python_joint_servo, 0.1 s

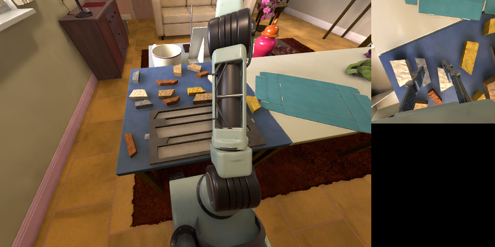R joints 5 45 -25 51 6 84 -107, 620 -231 878, -3 -21 -98, -99 11 1, 56. Torso joints 126. Base. Camera -8 122 1253, 58 -10 -81, -18 -98 0
arm.servo_j([0.085, 0.780, -0.441, 0.886, 0.100, 1.468, -1.873])
arm.gripper.move(0.056)
torso.move(0.126)
base.move(0.000, 0.000, 0.000)

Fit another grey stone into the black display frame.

arm.servo_j([0.136, 0.928, -0.427, 0.618, 0.113, 1.574, -1.843])
